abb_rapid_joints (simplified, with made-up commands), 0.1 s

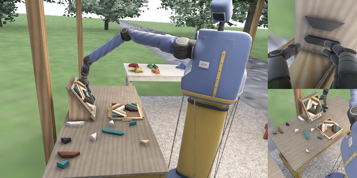R joints 63 106 -108 71 -37 24 -71, 228 -1104 918, 21 -2 -98, -71 69 -16, 75, tips 0 -49 177, 15 48 178, -15 48 178. Torso joints 867. Base. Camera 1479 120 1659, -83 -44 -35, -49 87 6
MoveAbsJ [62.9,106.4,-108.1,71.0,-37.1,24.3,-70.8], v10, fine, tool0;
g_MoveTo 74.7;
Set_thumb [0.0,-49.2,176.7];
Set_index [15.2,48.0,178.3];
Set_middle [-15.2,48.2,177.9];
Set_torso [867.1];
Set_base [0.0,0.0,0.0];

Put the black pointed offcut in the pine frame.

MoveAbsJ [61.2,101.4,-105.7,62.4,-37.8,26.8,-67.8], v400, fine, tool0;
Set_thumb [0.0,-49.4,176.7];
Set_index [15.2,47.9,178.4];
Set_middle [-15.2,47.7,178.0];
Set_torso [861.7];
